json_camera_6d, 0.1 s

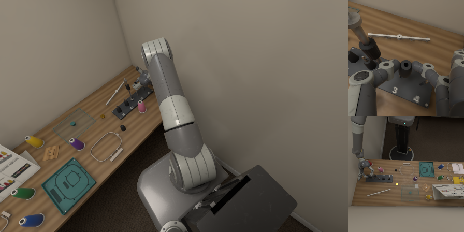R -280 -243 1129, -73 9 68, 35 -81 48, 22, tips 0 -24 176, 30 102 174, 0 21 177, -30 103 174. Base. Head -36 58. Camera 980, 0 -53 -85
{"arm": {"position": [-0.280, -0.243, 1.129], "rotation": [-0.595, -0.584, -0.553, 0.347, -0.807, 0.479], "gripper": 0.022, "thumb": [0.000, -0.024, 0.176], "index": [0.030, 0.102, 0.174], "middle": [0.000, 0.021, 0.177], "ring": [-0.030, 0.103, 0.174]}, "base": [0.000, 0.000, 0.000], "head": [-0.633, 1.015]}

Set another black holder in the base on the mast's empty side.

{"arm": {"position": [-0.282, -0.240, 1.130], "rotation": [-0.594, -0.584, -0.553, 0.348, -0.807, 0.478], "gripper": 0.007, "thumb": [0.000, -0.017, 0.173], "index": [0.030, 0.108, 0.170], "middle": [0.000, 0.009, 0.173], "ring": [-0.030, 0.108, 0.170]}, "base": [0.000, 0.000, 0.000], "head": [-0.633, 1.015]}
